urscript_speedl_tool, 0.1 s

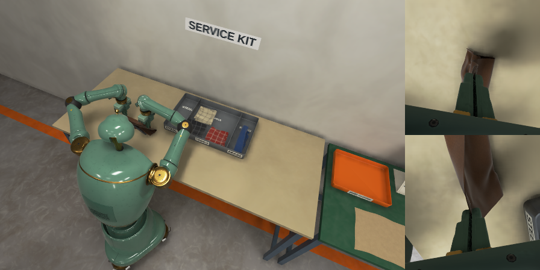R -280 1180 994, 0 100 -4, 49 3 87, 2. L -452 1189 1093, -2 100 -2, 50 3 87, 2. Base. Camera 1287, 5 78 62, 100 -7 0

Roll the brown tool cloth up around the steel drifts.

speedl(in_tool([0.000, 0.088, -0.069, 0.10, -0.01, 0.00]), a=5) # right
rq_move(243) # right
speedl(in_tool([0.000, 0.070, -0.058, 0.09, 0.02, 0.01]), a=5) # left
rq_move(255) # left
set_base([0.000, 0.000, 0.00])
